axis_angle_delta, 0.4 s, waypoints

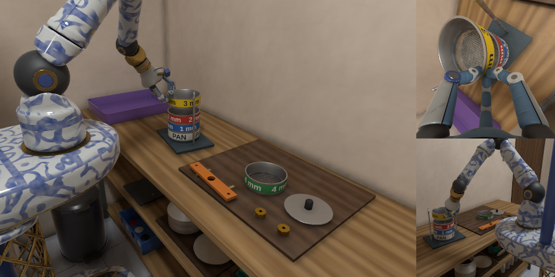R 528 136 198, 53 -17 -83, -79 26 -56, 5, tips 0 -14 147, 7 5 145, -6 6 145. Base. Camera -156 -725 553, 66 61 -43, 69 -72 3

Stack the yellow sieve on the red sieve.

position: -0.2 0.0 -2.3; rotation: -0.40 -0.91 0.07 0.2; gripper: 0.0; thumb: 0.0 0.7 -0.3; index: -0.3 -0.4 -0.2; middle: 0.3 -0.4 -0.2
base: 0.0 0.0 0.0
